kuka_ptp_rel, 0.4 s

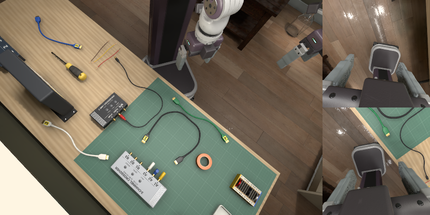R joints -11 20 32 122 0 5 11, 320 -138 188, 0 0 -100, 0 -100 0, 94. L joints -1 27 22 104 0 26 1, 430 185 226, 0 0 -100, 0 -100 0, 94. Torso joints 787. Base. Camera 577 -396 659, -27 20 -94, 33 94 10

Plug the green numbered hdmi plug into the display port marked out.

R: PTP_REL {A1 0.04, A2 0.33, A3 -0.15, A4 -0.41, A5 0.11, A6 0.34, A7 -0.16}
L: PTP_REL {A1 0.04, A2 0.43, A3 -0.12, A4 -0.49, A5 0.02, A6 0.30, A7 -0.06}
SET_base({forward -0.5, left -0.2, turn_left 0.00})
